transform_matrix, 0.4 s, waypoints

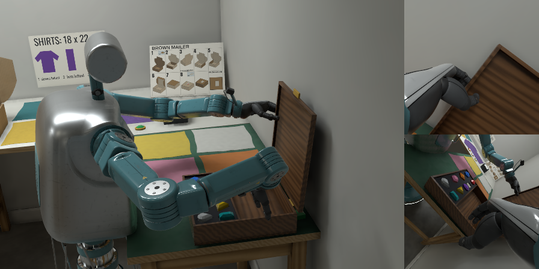R 429 -441 162, 17 -3 -98, 18 98 0, 50, tips 15 15 125, 21 80 126, 4 79 125. L 668 -103 270, 35 -91 -21, -94 -35 -1, 13, tips 16 -38 121, 21 -63 123, 4 -68 124. Base. Camera -109 -1435 899, 32 86 -41, 93 -37 -5
right matrix: -0.969 0.177 0.171 0.429 0.174 0.984 -0.031 -0.441 -0.174 -0.001 -0.985 0.162; gripper: 0.050; thumb: 0.015 0.015 0.125; index: 0.021 0.080 0.126; middle: 0.004 0.079 0.125
left matrix: 0.063 -0.936 0.347 0.668 -0.196 -0.353 -0.915 -0.103 0.979 -0.010 -0.205 0.270; gripper: 0.013; thumb: 0.016 -0.038 0.121; index: 0.021 -0.063 0.123; middle: 0.004 -0.068 0.124
base: 0.000 0.000 0.000

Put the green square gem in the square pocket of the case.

left matrix: -0.022 -0.948 0.316 0.652 -0.193 -0.306 -0.932 -0.098 0.981 -0.081 -0.177 0.271; gripper: 0.000; thumb: 0.017 -0.042 0.120; index: 0.021 -0.056 0.122; middle: 0.004 -0.063 0.123
